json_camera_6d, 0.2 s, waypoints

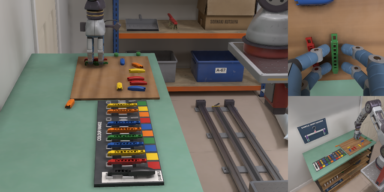R -174 -134 1569, -2 92 38, 5 38 -92, 18, tips 18 -17 147, 18 17 147, -18 17 146, -18 -17 146. Base. Camera 511, 2 -92 -38
{"arm": {"position": [-0.174, -0.134, 1.569], "rotation": [0.999, 0.002, 0.051, 0.047, 0.381, -0.923], "gripper": 0.018, "thumb": [0.018, -0.017, 0.147], "index": [0.018, 0.017, 0.147], "middle": [-0.018, 0.017, 0.146], "ring": [-0.018, -0.017, 0.146]}, "base": [0.000, 0.000, 0.000]}

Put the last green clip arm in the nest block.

{"arm": {"position": [-0.174, -0.128, 1.572], "rotation": [0.998, -0.002, 0.064, 0.060, 0.382, -0.922], "gripper": 0.018, "thumb": [0.018, -0.017, 0.147], "index": [0.018, 0.017, 0.147], "middle": [-0.018, 0.017, 0.146], "ring": [-0.018, -0.016, 0.146]}, "base": [0.000, -0.001, 0.000]}
